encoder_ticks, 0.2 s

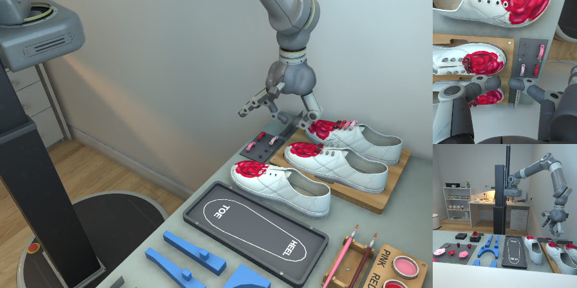R joints 27 64 -40 83 34 55 162, 442 -516 105, 1 -5 -100, -18 98 -5, 12, tips 0 -19 158, 30 123 158, 0 16 160, -30 118 163. Torso joints 848. Base. Camera -174 -943 645, 50 59 -63, 73 -68 -5
2360,2781,1598,2997,2440,2673,3888,12,0,-19,158,30,123,158,0,16,160,-30,118,163,848,0,0,2048

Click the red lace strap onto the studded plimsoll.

2296,2771,1582,3078,2491,2653,3873,12,0,-19,159,30,124,158,0,16,160,-30,125,157,847,0,0,2048
